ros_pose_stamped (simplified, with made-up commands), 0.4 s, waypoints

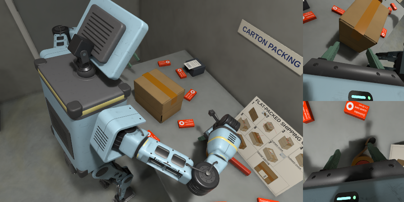R 437 -392 126, 1 39 -92, 100 0 1, 80. L 425 230 234, 20 -73 -66, -94 -34 9, 80. Base. Camera -176 -626 1066, 43 49 -76, 76 -65 2
right_pose: {position: {x: 0.4374, y: -0.3923, z: 0.1257}, orientation: {x: -0.694, y: -0.692, z: -0.144, w: 0.139}}
right_gripper: {position: 0.0798}
left_pose: {position: {x: 0.4248, y: 0.2302, z: 0.2345}, orientation: {x: 0.757, y: -0.506, z: 0.315, w: 0.269}}
left_gripper: {position: 0.0799}
base: {forward: 0.0000, left: 0.0000, turn_left: 0.000}

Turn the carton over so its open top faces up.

right_pose: {position: {x: 0.4385, y: -0.2892, z: 0.1473}, orientation: {x: -0.631, y: -0.632, z: -0.322, w: 0.314}}
left_pose: {position: {x: 0.4364, y: 0.2105, z: 0.2011}, orientation: {x: 0.586, y: -0.539, z: 0.429, w: 0.426}}
base: {forward: 0.0002, left: -0.0001, turn_left: 0.000}
